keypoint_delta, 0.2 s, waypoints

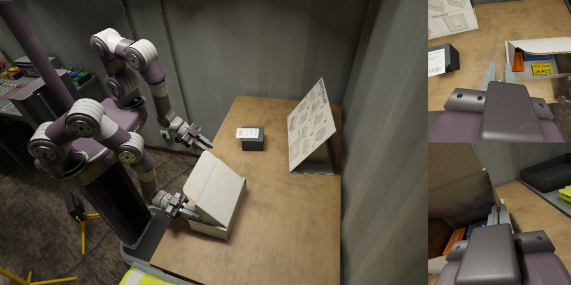R -167 818 493, 89 5 -44, -45 11 -89, 6. L -118 732 760, 73 60 -31, -51 18 -84, 20. Base. Camera 928, -9 67 73, 99 13 0

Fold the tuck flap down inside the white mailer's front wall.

R501500500496501494501500505 L512474511492510504498501497 B500500500
